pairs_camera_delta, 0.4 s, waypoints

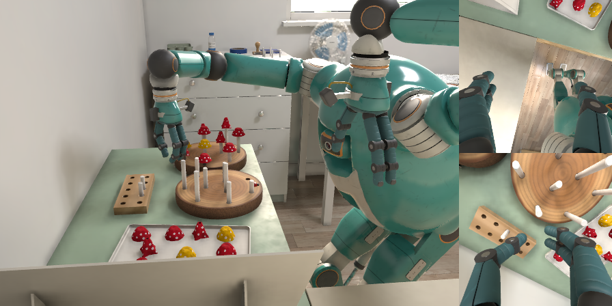R -157 3 1038, 2 93 37, 70 25 -66, 28, tips 0 -23 145, 12 22 147, -12 22 147. L 225 10 683, 1 93 37, -27 -35 90, 126, tips 0 75 145, 12 -74 147, -12 -74 147. Base. Camera 528, -1 -93 -37

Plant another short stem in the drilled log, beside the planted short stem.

R: position x=-89 y=+53 z=+23 rotation rx=+0.2 ry=+0.0 rz=+0.1 grip=+1 thumb thumb_x=+0 thumb_y=+0 thumb_z=+0 index index_x=+0 index_y=+0 index_z=+0 middle middle_x=+0 middle_y=+0 middle_z=+0 | L: position x=+0 y=+0 z=+0 | base forward=+0 left=+0 turn_left=+0.0
